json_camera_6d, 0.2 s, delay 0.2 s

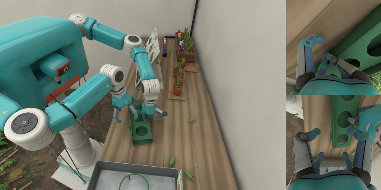R -71 82 710, 18 73 66, 77 31 -55, 85, tips 0 -49 123, 50 0 123, 0 49 123, -50 0 123. L 34 129 824, 0 77 64, 5 64 -76, 0, tips 0 -20 113, 40 0 123, 0 -28 132, -17 0 130. Camera 656, -1 -76 -65
{"right": {"position": [-0.071, 0.082, 0.710], "rotation": [0.606, -0.612, 0.507, 0.774, 0.308, -0.554], "gripper": 0.085, "thumb": [0.000, -0.049, 0.123], "index": [0.050, 0.000, 0.123], "middle": [0.000, 0.049, 0.123], "ring": [-0.050, 0.000, 0.123]}, "left": {"position": [0.034, 0.129, 0.824], "rotation": [0.999, -0.031, 0.038, 0.049, 0.643, -0.764], "gripper": 0.000, "thumb": [0.000, -0.020, 0.113], "index": [0.040, 0.000, 0.123], "middle": [0.000, -0.028, 0.132], "ring": [-0.017, 0.000, 0.130]}}

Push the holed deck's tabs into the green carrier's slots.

{"right": {"position": [-0.087, 0.125, 0.627], "rotation": [0.521, -0.731, 0.441, 0.777, 0.192, -0.599], "gripper": 0.086, "thumb": [0.000, -0.049, 0.123], "index": [0.050, 0.000, 0.123], "middle": [0.000, 0.049, 0.123], "ring": [-0.049, 0.000, 0.123]}, "left": {"position": [0.036, 0.128, 0.821], "rotation": [0.999, 0.023, -0.029, -0.037, 0.643, -0.765], "gripper": 0.000, "thumb": [0.000, -0.023, 0.111], "index": [0.040, 0.000, 0.123], "middle": [0.000, -0.024, 0.132], "ring": [-0.018, 0.000, 0.130]}}
